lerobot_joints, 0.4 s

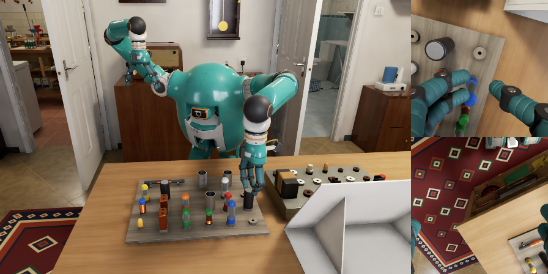R joints 24 135 47 118 -34 97 148, 301 -218 314, 0 0 -100, 0 100 0, 126, tips 0 -75 146, 12 74 147, -12 74 147. L joints 131 61 -107 51 -63 88 49, 655 341 146, 0 1 -100, 81 59 0, 20, tips 0 19 145, 12 -18 147, -12 -18 147. Torso joints 376. Base. Camera 1334 443 610, -86 -31 -41, -34 94 0
{"right_j1.pos": 23.5, "right_j2.pos": 134.5, "right_j3.pos": 46.9, "right_j4.pos": 117.5, "right_j5.pos": -34.4, "right_j6.pos": 96.6, "right_j7.pos": 148.4, "right_grip.pos": 100, "right_thumb_x.pos": 0.0, "right_thumb_y.pos": -74.9, "right_thumb_z.pos": 145.6, "right_index_x.pos": 11.5, "right_index_y.pos": 73.6, "right_index_z.pos": 146.7, "right_middle_x.pos": -11.5, "right_middle_y.pos": 73.6, "right_middle_z.pos": 146.7, "left_j1.pos": 130.6, "left_j2.pos": 61.0, "left_j3.pos": -107.3, "left_j4.pos": 50.6, "left_j5.pos": -62.9, "left_j6.pos": 88.0, "left_j7.pos": 48.8, "left_grip.pos": 16, "left_thumb_x.pos": 0.0, "left_thumb_y.pos": 19.2, "left_thumb_z.pos": 145.3, "left_index_x.pos": 11.5, "left_index_y.pos": -18.5, "left_index_z.pos": 146.8, "left_middle_x.pos": -11.5, "left_middle_y.pos": -18.3, "left_middle_z.pos": 146.7, "t1.pos": 375.7, "forward.pos": 0.0, "left.pos": 0.0, "turn_left.pos": 0.0}

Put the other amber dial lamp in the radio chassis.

{"right_j1.pos": 23.5, "right_j2.pos": 134.5, "right_j3.pos": 46.9, "right_j4.pos": 117.5, "right_j5.pos": -34.4, "right_j6.pos": 96.5, "right_j7.pos": 148.4, "right_grip.pos": 100, "right_thumb_x.pos": 0.0, "right_thumb_y.pos": -74.9, "right_thumb_z.pos": 145.6, "right_index_x.pos": 11.5, "right_index_y.pos": 73.6, "right_index_z.pos": 146.8, "right_middle_x.pos": -11.5, "right_middle_y.pos": 73.6, "right_middle_z.pos": 146.8, "left_j1.pos": 128.4, "left_j2.pos": 55.7, "left_j3.pos": -107.3, "left_j4.pos": 45.4, "left_j5.pos": -61.6, "left_j6.pos": 86.6, "left_j7.pos": 58.7, "left_grip.pos": 16, "left_thumb_x.pos": 0.0, "left_thumb_y.pos": 18.8, "left_thumb_z.pos": 144.9, "left_index_x.pos": 11.5, "left_index_y.pos": -17.5, "left_index_z.pos": 146.1, "left_middle_x.pos": -11.5, "left_middle_y.pos": -17.6, "left_middle_z.pos": 147.0, "t1.pos": 375.6, "forward.pos": 0.0, "left.pos": 0.0, "turn_left.pos": 0.0}
